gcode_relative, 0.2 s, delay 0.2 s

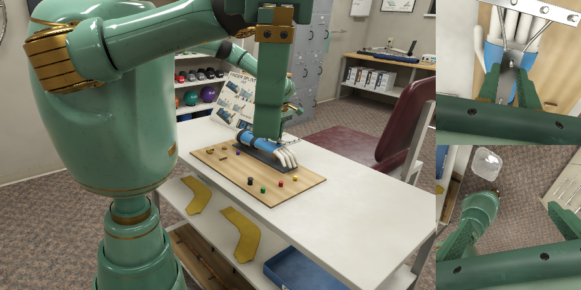R 397 -436 535, 0 0 -100, 0 -100 0, 110. L 442 449 127, 0 1 -100, -67 -75 0, 25. Base. Camera 397 -725 620, -15 89 -42, 98 18 3

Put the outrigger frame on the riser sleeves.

T2 G91 G1 X-0.4 Y-0.3 Z-0.8 A0.0 B0.0 C0.0 S37.2
